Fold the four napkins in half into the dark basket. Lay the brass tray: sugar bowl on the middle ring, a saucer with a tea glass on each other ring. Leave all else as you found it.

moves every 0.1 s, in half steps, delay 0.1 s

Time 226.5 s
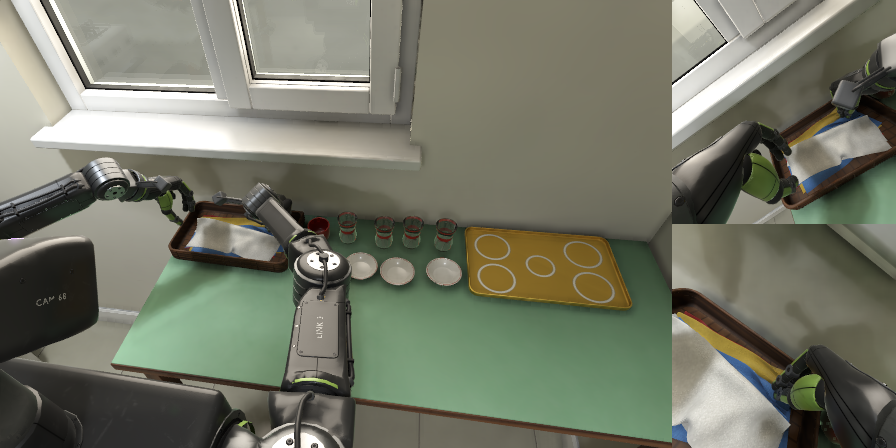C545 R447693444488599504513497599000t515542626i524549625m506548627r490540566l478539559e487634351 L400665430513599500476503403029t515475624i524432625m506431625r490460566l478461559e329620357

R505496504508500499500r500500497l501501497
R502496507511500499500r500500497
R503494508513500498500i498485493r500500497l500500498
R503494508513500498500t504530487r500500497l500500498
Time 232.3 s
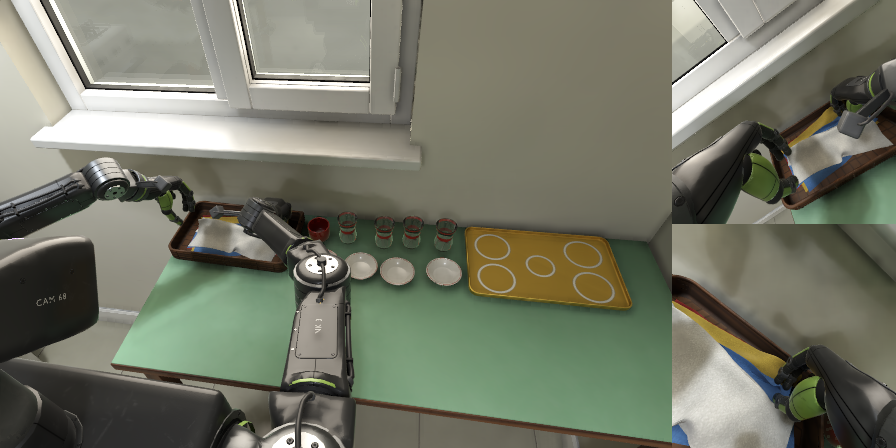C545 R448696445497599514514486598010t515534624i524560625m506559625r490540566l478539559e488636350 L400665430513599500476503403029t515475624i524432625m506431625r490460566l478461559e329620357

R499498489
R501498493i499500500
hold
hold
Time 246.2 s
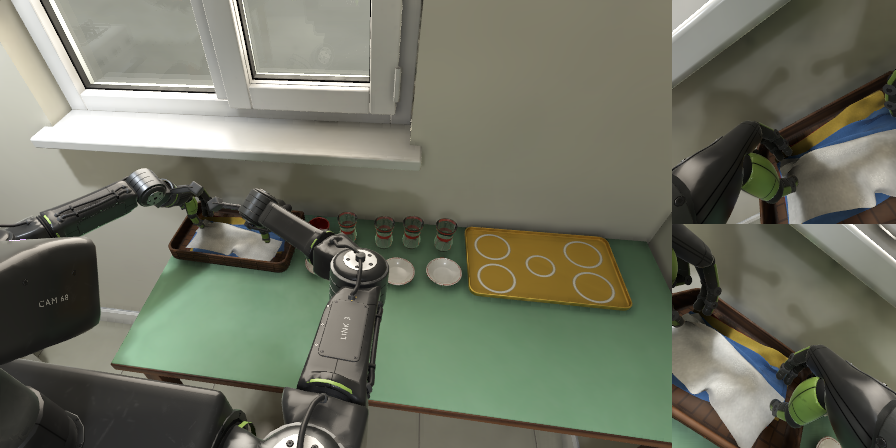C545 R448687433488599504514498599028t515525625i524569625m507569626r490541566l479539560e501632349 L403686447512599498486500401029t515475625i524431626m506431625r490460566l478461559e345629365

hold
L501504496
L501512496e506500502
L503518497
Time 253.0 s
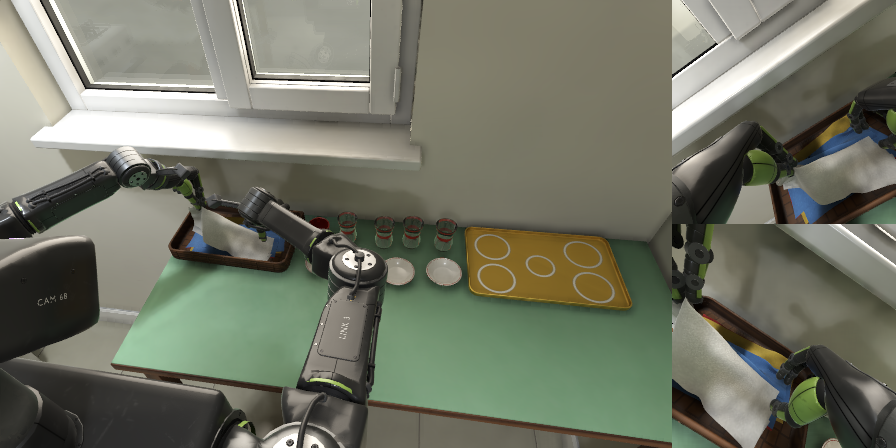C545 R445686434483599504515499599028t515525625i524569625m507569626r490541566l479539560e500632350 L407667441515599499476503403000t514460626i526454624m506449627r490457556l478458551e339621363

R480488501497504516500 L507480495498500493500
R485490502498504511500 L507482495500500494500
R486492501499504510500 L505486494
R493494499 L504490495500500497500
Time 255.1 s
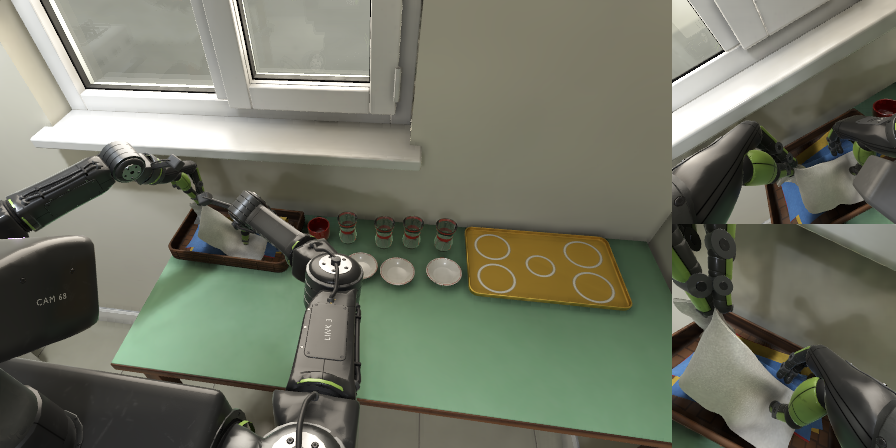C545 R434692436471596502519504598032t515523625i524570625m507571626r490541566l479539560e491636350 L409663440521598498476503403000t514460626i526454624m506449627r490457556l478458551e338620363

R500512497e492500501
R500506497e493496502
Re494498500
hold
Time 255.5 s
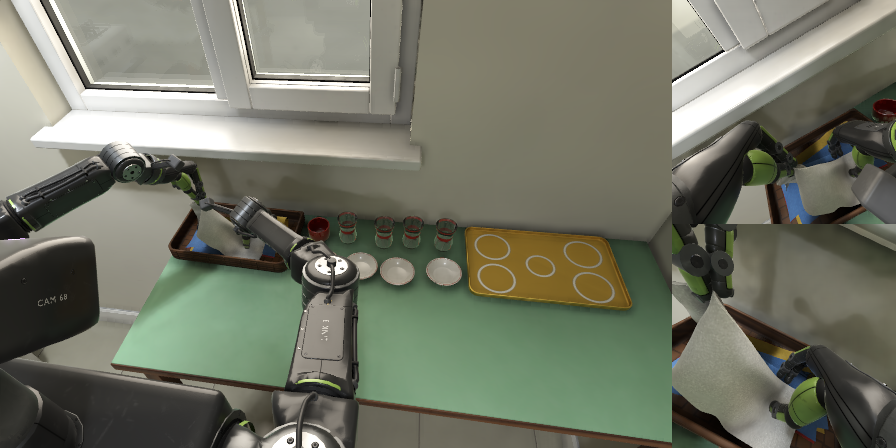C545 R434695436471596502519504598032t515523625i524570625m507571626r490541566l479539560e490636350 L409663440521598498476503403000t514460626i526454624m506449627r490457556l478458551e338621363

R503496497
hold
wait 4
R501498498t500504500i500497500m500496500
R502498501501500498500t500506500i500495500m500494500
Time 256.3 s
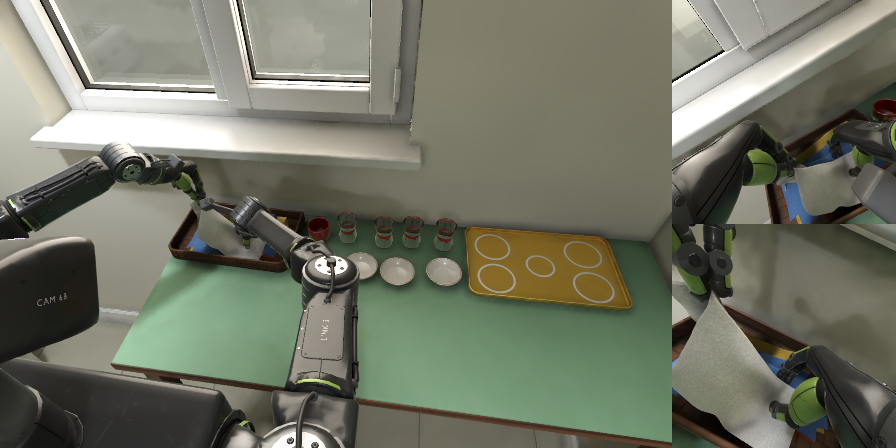C545 R434695436471596502519504598032t515523625i524570625m507570626r490541566l479539560e490636350 L409663440521598498476503403000t514460626i526454624m506449627r490457556l478458551e338620363

hold
R502496501501500498500t500505500i500495500m500494500
R502496501501500498500t500504500i500495500m500494500
R502498501503500497500t500504500i500495500m500494500
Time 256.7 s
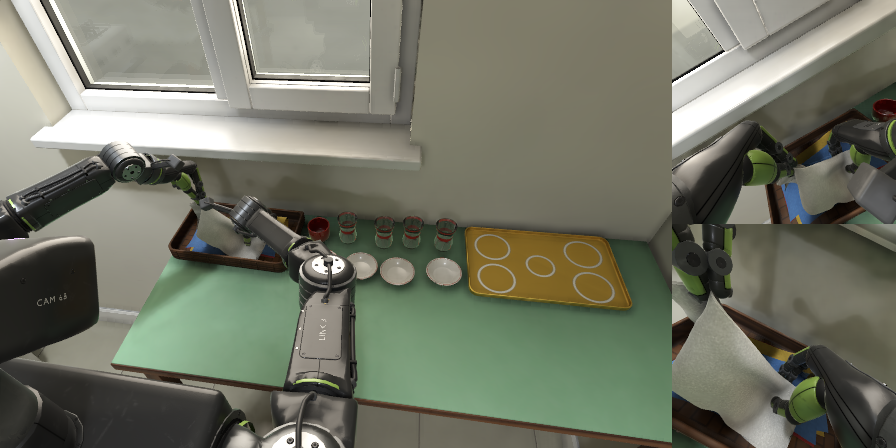C545 R434695437472596503519503598019t515530625i524564625m507563626r490541566l479539560e489636350 L409663440521598498476503403000t514460626i526454624m506449627r490457556l478458551e338620363

Rt500505500i500495500m500494500
R501498498t500505500i500495500m500494500
R502496501501500498500t500505500i500495500m500494500
Rt500505500i500494500m500494500
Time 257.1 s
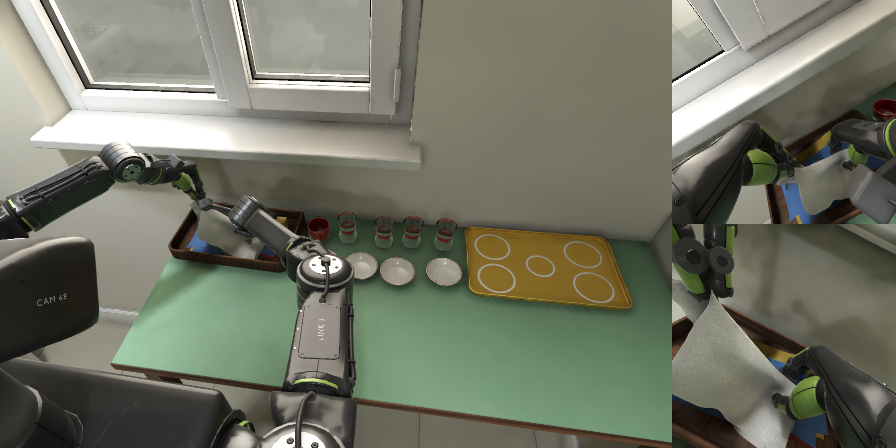C545 R434695438473596504519502598007t515535625i524558626m507556626r490541566l479539560e488636350 L409663440521598498476503403000t514460626i526454624m506449627r490457556l478458551e338620363

R500498500501498498500t499505500i500494500m499494500
R503498500t499505500i500494500m499493500
R503498500501500498500t500507500i499494499m500495499
Rt500509499i499494498
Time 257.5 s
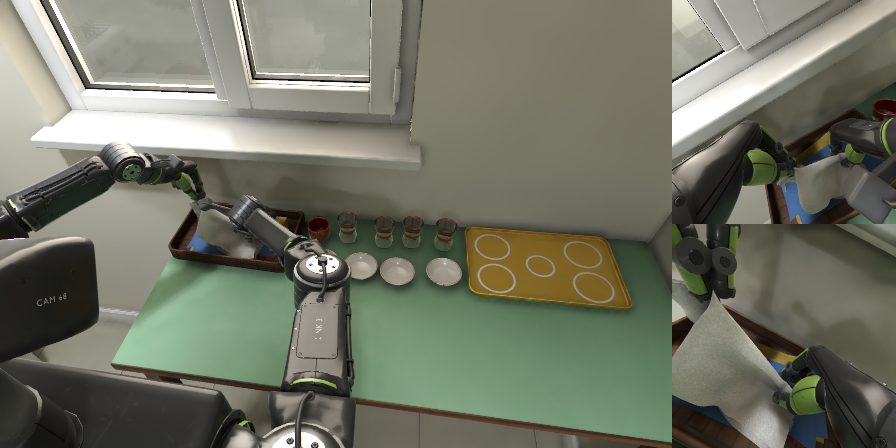C545 R434695439475597504518501598000t515537626i525553626m506550627r490541566l479539560e487636350 L409663440521598498476503403000t514460626i526454624m506449627r490457556l478458551e338620363

Rt501515496i498493498m499493496l500500499
Rt502524490i497489496m498488493r500500497l501500498
Rt503532485i495486494m497484490l501500497
Ri495486494r500500497
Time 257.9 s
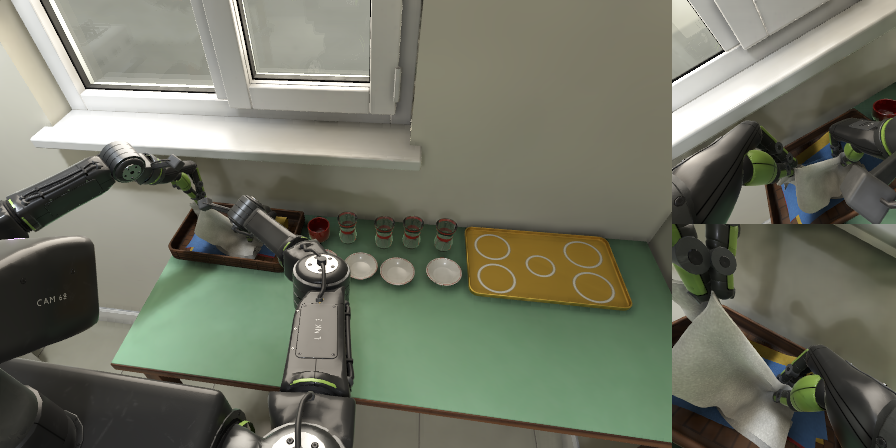C545 R434695439475597504518500598000t515538626i525549626m507550627r490541564l479539558e486636350 L409663440521598498476503403000t514460626i526454624m506449627r490457556l478458551e338620363

Rr500500497l501500497
hold
Rr500500497l500500498
Rr500500497l500500498
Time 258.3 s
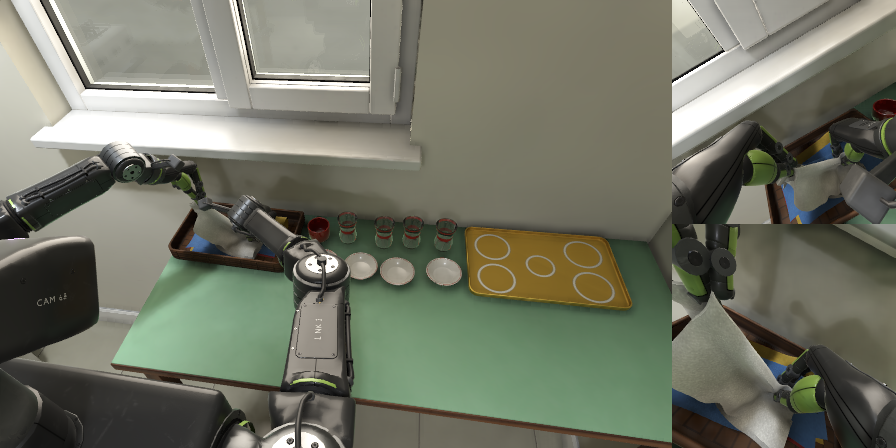C545 R434695439475597504518500598000t514539626i523550626m508550626r490541561l480539555e486636350 L409663440521598498476503403000t514460626i526454624m506449627r490457556l478458551e338620363

R501498496l500500498
R502496494r500501497l500501498 L500498497
R507490492 L500500497
R509482492l500501499 L500502497
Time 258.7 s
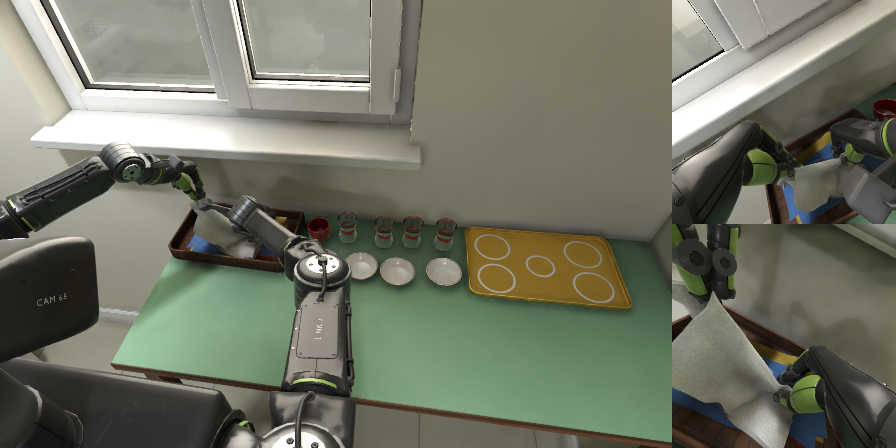C545 R434695438475597504518500598000t514539626i523550626m508550626r490541557l479539552e487636350 L408663440521598498476503403000t514460626i526454624m506449627r490457556l478458551e338621363

R509476489r499501499l500501499 L500502497
R511474488l500501499 L498504496
R511474488r499501499l500501499 L498504496
R509474489r500501499 L498504496
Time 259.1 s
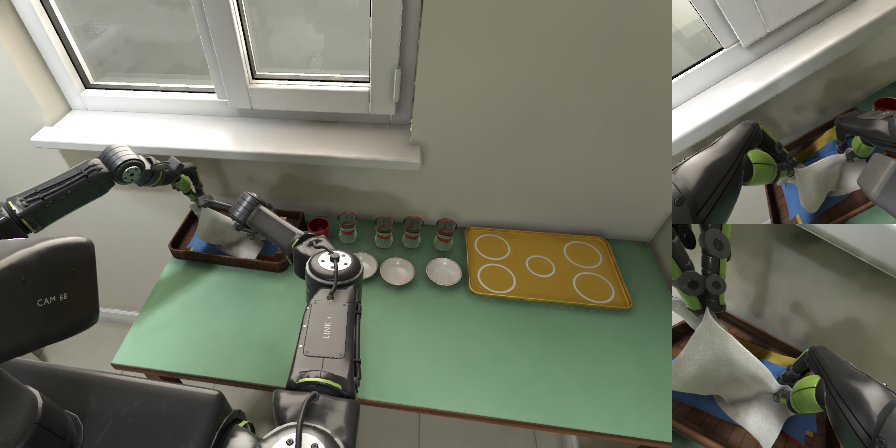C545 R436690437475597505518500598000t514539626i523550626m508550626r490542556l478541551e492634351 L408664440521598498476503403000t514460626i526454624m506449627r490457556l478458551e338621363

R509478489l500501500 L500502497
R507484492 L501502496
R504490495 L503500497
hold
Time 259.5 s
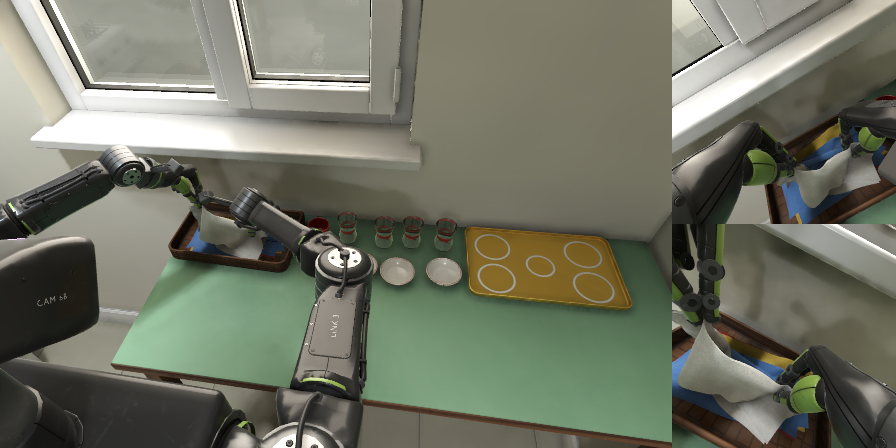C545 R438687435475597505518500598000t514539626i523550626m508550626r490543556l478542551e496632351 L408665440521598498476503403000t514460626i526454624m506449627r490457556l478458551e337622362

hold
hold
R504488495 L498496496
R508478491503498500500 L494496498
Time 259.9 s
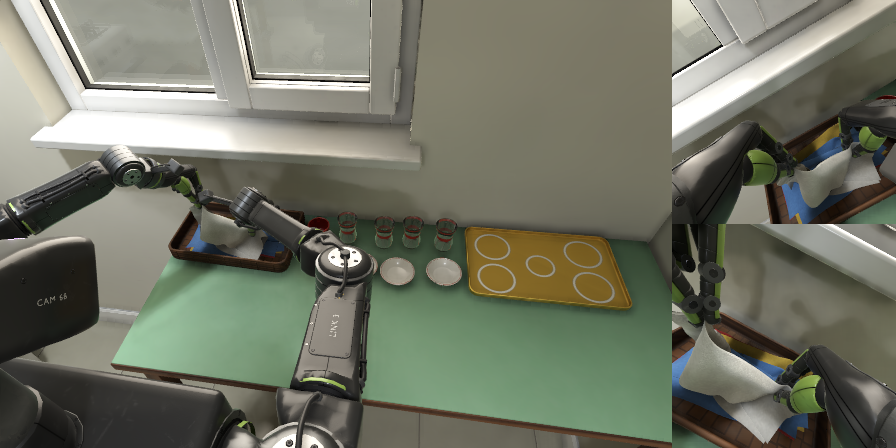C545 R438686435475597504518500598000t514539626i523550626m508550626r490543556l478542551e496632351 L408665440521598498476503403000t514460626i526454624m506449627r490457556l478458551e337622363

R511470491 L491496498
R512468492501498498500 L493496496501500498500
R511464491503496497500 L491496495
R512460489503496497500 L490496494501500498500
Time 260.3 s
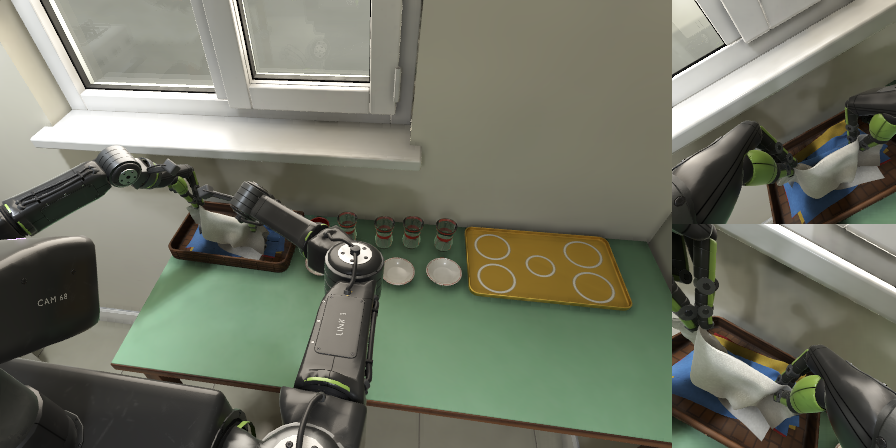C545 R440680434476597506517498599000t514539626i523550626m508550626r490543556l478542551e500629350 L406665440522598498476503403000t514460626i526454624m506449627r490457556l478458551e336622362

R511456488503496497500 L491494492
R509456487503498497500 L492492491503500500500
R506454487503498497500 L492490491
R506456487501498498500 L494490489501500498500
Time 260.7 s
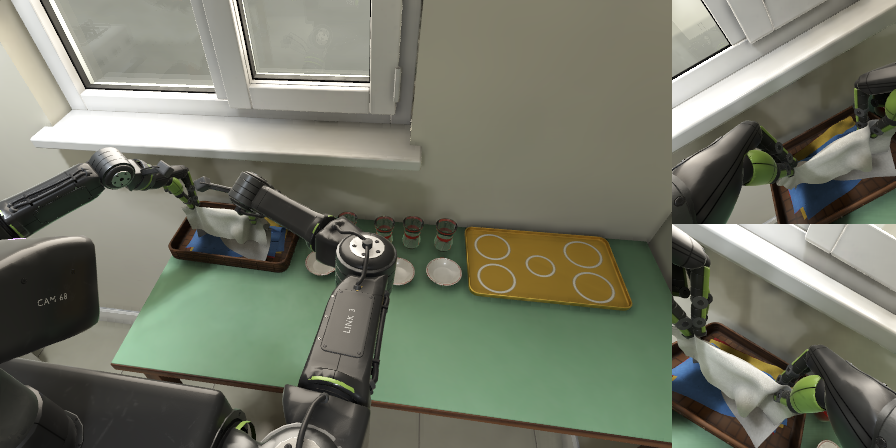C545 R441671432478597508514496599000t514539626i523550626m508550626r490543556l478542551e504625350 L403664439522597499476505403000t514460626i526454624m506449627r490457556l478458551e334622360

R506454487 L496484486e488492492
R503456484 L496480483e488488492
R502454483 L496472483e490488494
R500456482 L496468483e491486495
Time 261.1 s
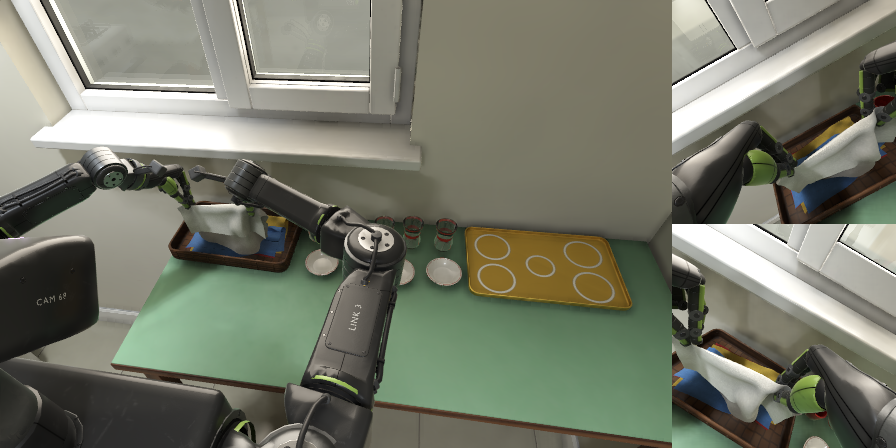C545 R442662429479597508513495599000t514539626i523550626m508550626r490543556l478542551e507620350 L402661436523597500476505403000t514460626i526454624m506449627r490457556l478458551e331620358

R499458480 L496464483
R497460482 L497462482
R497464482 L497464482
R496466483 L499464483
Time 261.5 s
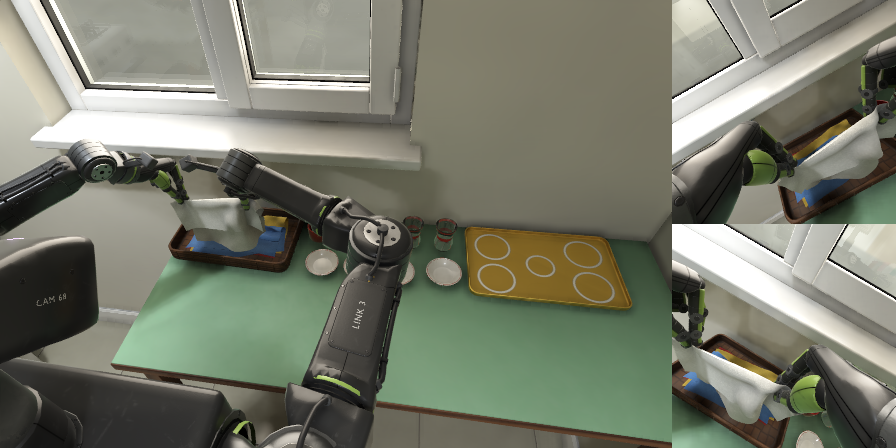C545 R441653426479597508513495599000t514539626i523550626m508550626r490543556l478542551e509615350 L401654433523597500476505403000t514460626i526454624m506449627r490457556l478458551e328617357

R498472485 L500466484
R498476487 L500472484
R499486492 L501484490
R500494494
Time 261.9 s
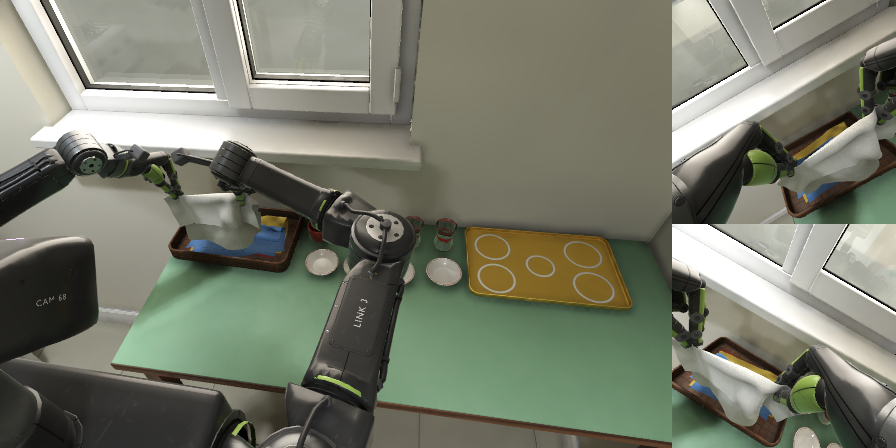C545 R440648423479597508513495599000t514539626i523550626m508550626r490543556l478542551e510612349 L401648430523597500476505403000t514460626i526454624m506449627r490457556l478458551e327615356

hold
hold
hold
hold
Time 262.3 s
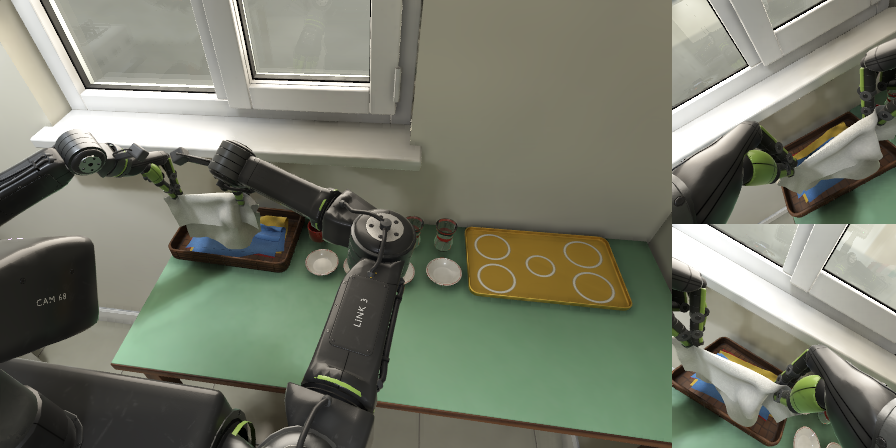C545 R440648423479597508513495599000t514539626i523550626m508550626r490543556l478542551e510612349 L401648430523597500476505403000t514460626i526454624m506449627r490457556l478458551e327615356

hold
hold
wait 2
R505502504503498500500 L503500497503500500500
R506508508504498498500 L503504497
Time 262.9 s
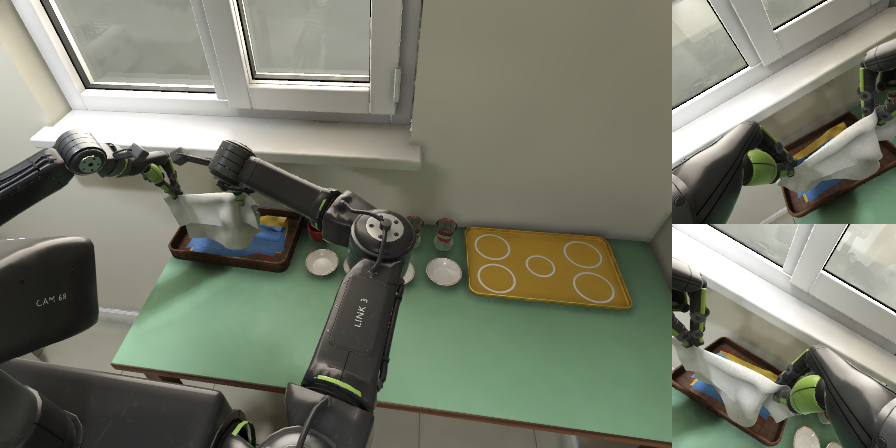C545 R440648423479597508513495599000t514539626i523550626m508550626r490543556l478542551e510612349 L401648430523597500476505403000t514460626i526454624m506449627r490457556l478458551e327615356

R506514511503498497500 L500506497504500501500
R505516510504498495500 L500508497504502501500
R506518508505496497500 L500510497504502501500
R505520507505496497500 L501512498506502500500
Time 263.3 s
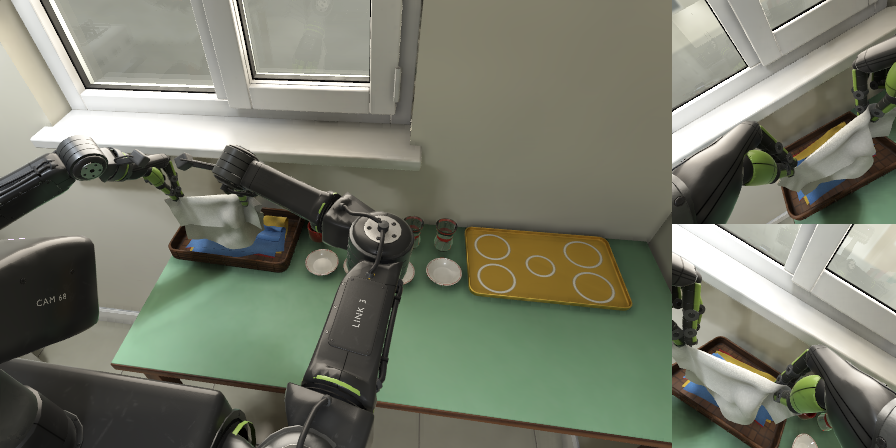C545 R441651426481598510511492599000t514539626i523550626m508550626r490543556l478542551e509613350 L401650430523597502475508403000t514460626i526454624m506449627r490457556l478458551e326616355

R505522504 L501512498
R503522500 L501514498
R503524497 L501518496502500501500
R503528497 L503518497
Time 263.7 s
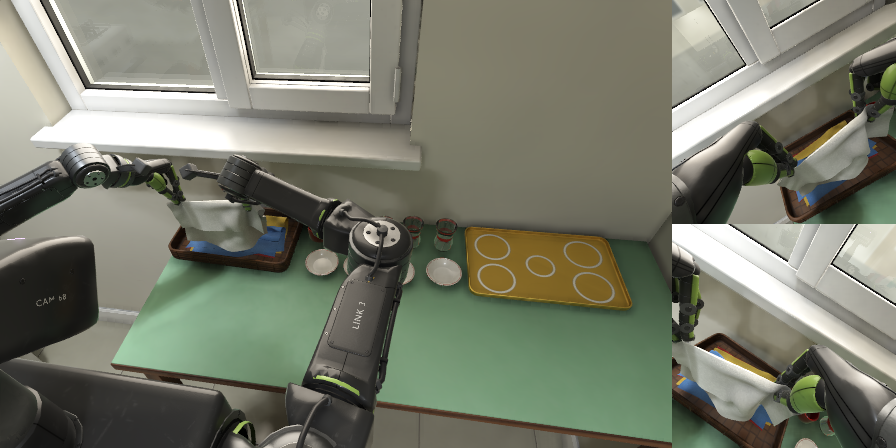C545 R442657427482598512510490599000t514539626i523550626m508550626r490543556l478542551e509616349 L401653430523597504475510404000t514460626i526454624m506449627r490457556l478458551e325617354

R503528497 L501518498
R503528497 L501520498
R501528498 L501522498
R503526500 L501522498
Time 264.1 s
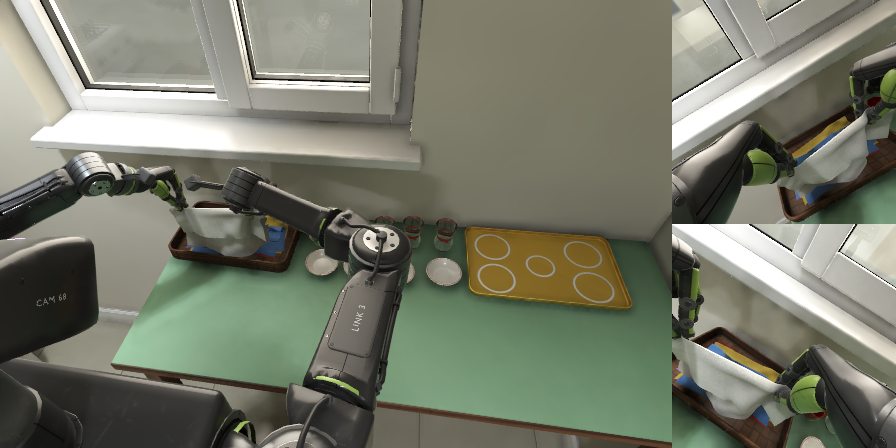C545 R442664427482598512510490599000t514539626i523550626m508550626r490543556l478542551e509619349 L401658430523597505475511404000t514460626i526454624m506449627r490457556l478458551e325619354

R503526500 L502522501
R503524503 L502522504
R503522505 L503520508
R503522508 L503520508e511500509
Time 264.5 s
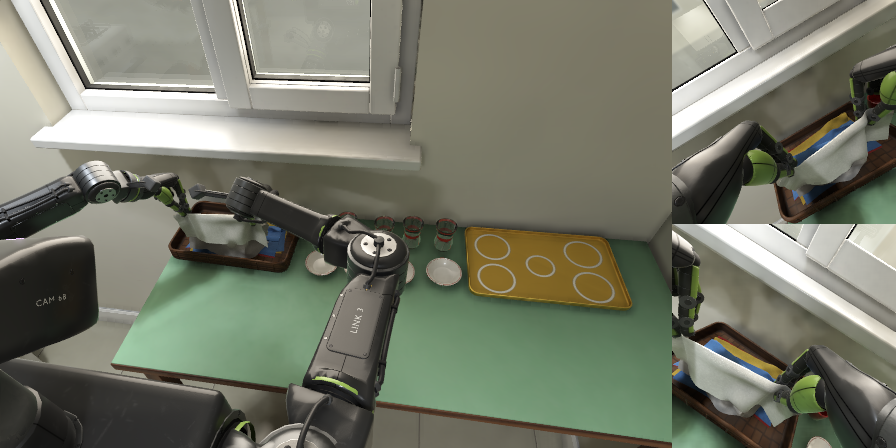C545 R442670428482598512510490599000t514539626i523550626m508550626r490543556l478542551e509622349 L401664432523597505475511404000t514460626i526454624m506449627r490457556l478458551e326622354

R503520508 L503520508e511500509
R503518508 L503518508e509510505
R503514505 L503516508e510512506
R503512505 L503514508
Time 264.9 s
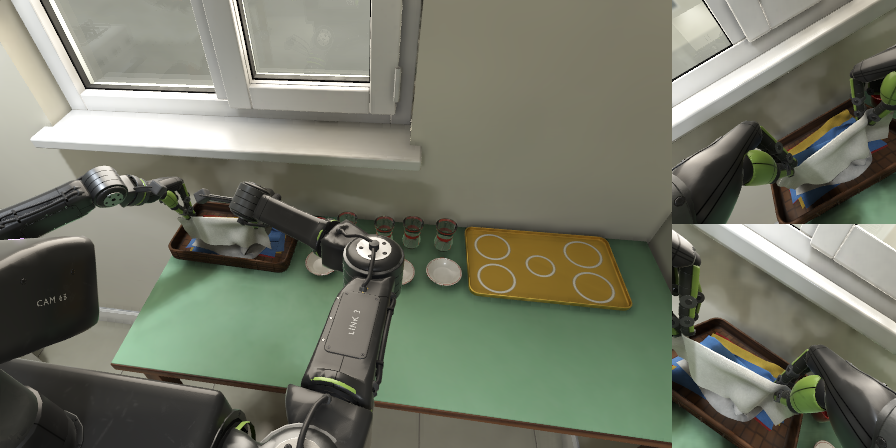C545 R442674430482598512510490599000t514539626i523550626m508550626r490543556l478542551e507625349 L401669434523597505475511404000t514460626i526454624m506449627r490457556l478458551e327623356

R503508503
hold
hold
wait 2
L501498498
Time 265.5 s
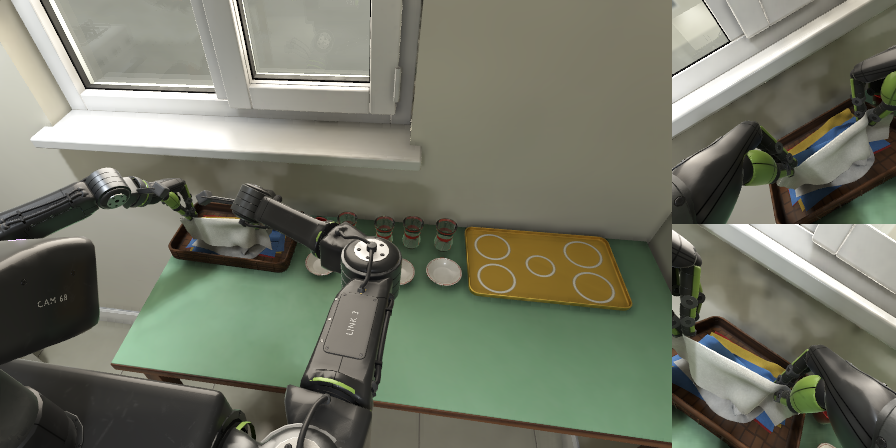C545 R443676431482598512510490599000t514539626i523550626m508550626r490543556l478542551e506626349 L401670435523597505475511404000t514460626i526454624m506449627r490457556l478458551e328624356

R503500500503500500500 L500500500
R504504501504500498500 L502506501504500498500
R503506503 L503510505507500498500
R502506504504500498500 L502510507508500499500
R503508505505500497500 L502512510510500498500
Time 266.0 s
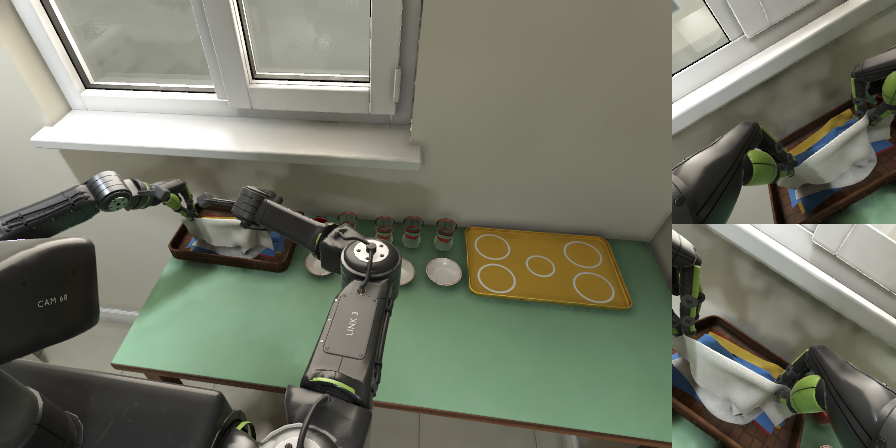C545 R443677432483598513510488599000t514539626i523550626m508549626r490543556l478542551e506627349 L402672436524597507475513404000t514460626i526454624m506449627r490457556l478458551e328625356

R503510505505500497500 L502512510511500496500
R503510505505500497500 L504514511510500498500
R503510505505500497500 L504514511510500498500t504467486
R505510507504500498500 L504514511510500498500
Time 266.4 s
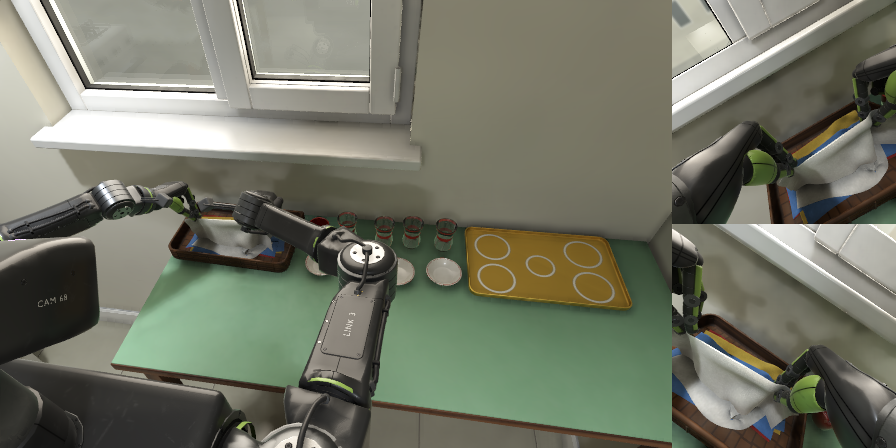C545 R443680434485597517510484598000t514539626i523550626m508549626r490543556l478542551e505628349 L402675439525596514475521405000t514460626i526454624m506449627r490457556l478458551e329628356

R503510508 L502516513
R505510510 L504514514
R505510510 L505516515
R506510508 L505514515
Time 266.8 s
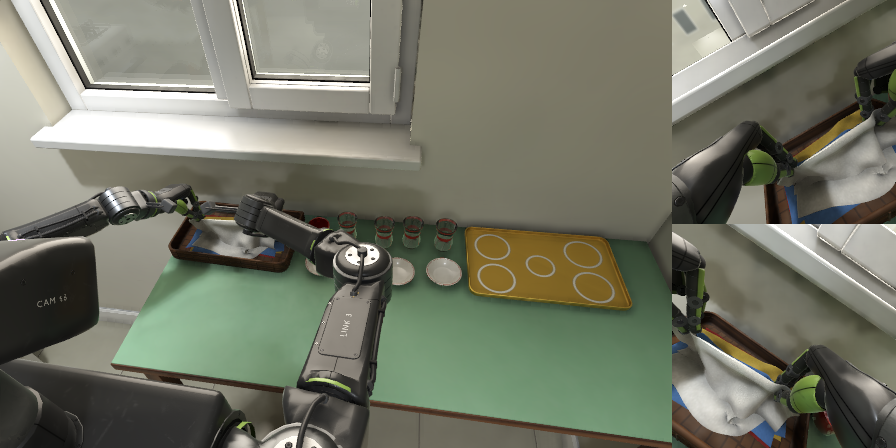C545 R444683436486597519509483598000t514539626i523550626m508549626r490543556l478542551e503630350 L402679443526595518475525406000t514460626i526454624m506449627r490457556l478458551e330630356

R503510508 L504514514
R503510508 L504514514
R503510508 L504514514
R503508508m497485492 L504514514
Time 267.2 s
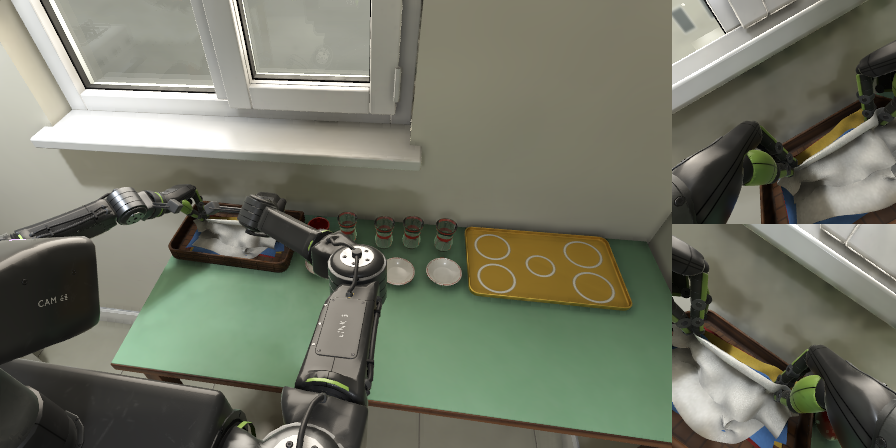C545 R444685439486597518510483598000t514539625i523550626m508549626r490543556l478542551e501631350 L403683447526595518475525406000t514460626i526454624m506449627r490457556l478458551e334632358

R503506508 L504512514
R505506507 L502510513
R505506507 L504510511
R503506505 L504510511
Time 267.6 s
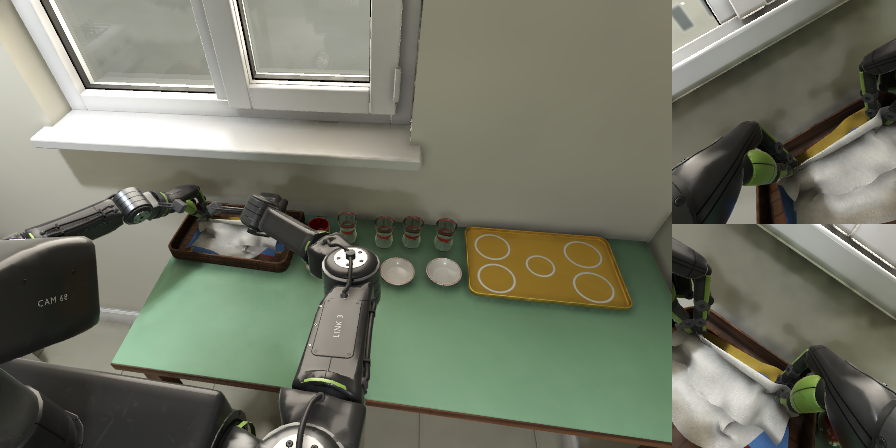C545 R445688441486597518509483598000t514539625i523550626m506549626r490543556l478542551e499632350 L404686450526595518475525406000t514460626i526454624m506449627r490457556l478458551e337633360

R502504504 L502508510
R503502503 L503504505
hold
hold
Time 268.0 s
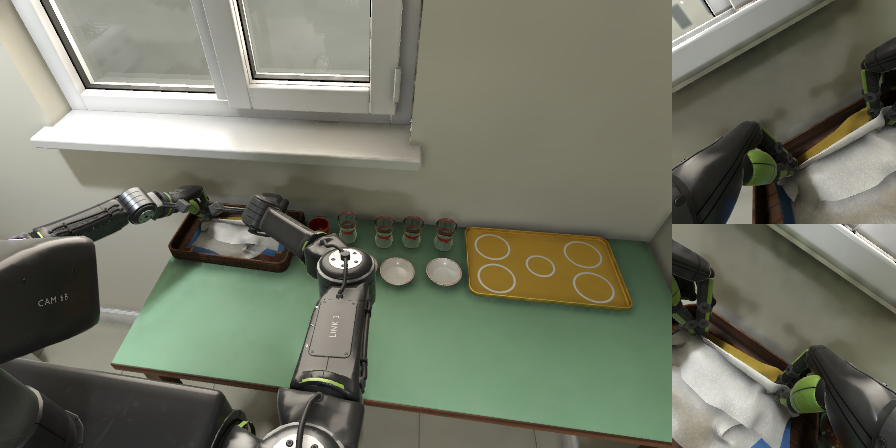C545 R445689443486597518509483598000t514539625i523550626m506549626r490543556l478542551e497633350 L405688453526595518475525406000t514460626i526454624m506449627r490457556l478458551e340634361

hold
hold
hold
R503500500497500500500 L500500500496500502500
R503502503494500500500 L502502501493500502500
